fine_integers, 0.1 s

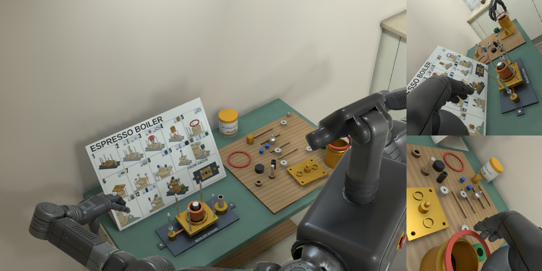R 225 -546 117, 2 -10 -99, 99 11 1, 84, tips 14 1 124, 21 104 125, 4 96 126, -12 100 121, -18 34 63. L 595 193 209, -4 -28 -96, 10 95 -28, 96, tips 15 12 123, 21 -106 124, 4 -106 125, -13 -107 122, -28 -104 102. Base. Camera -147 727 1281, 45 -60 -66, -83 -56 -6
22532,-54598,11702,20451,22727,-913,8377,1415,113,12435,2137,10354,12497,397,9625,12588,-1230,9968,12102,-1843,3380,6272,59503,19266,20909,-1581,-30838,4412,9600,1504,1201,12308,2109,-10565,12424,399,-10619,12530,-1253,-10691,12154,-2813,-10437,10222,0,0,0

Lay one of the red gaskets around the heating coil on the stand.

22531,-54583,11709,20452,22727,-916,6935,1354,1119,12488,2143,10557,12423,421,8790,12571,-1224,9912,12095,-1835,3378,6275,59492,19267,20911,-1584,-30831,4421,9600,1504,1201,12308,2108,-10565,12424,399,-10619,12530,-1253,-10691,12154,-2813,-10436,10223,-8,-9,-1
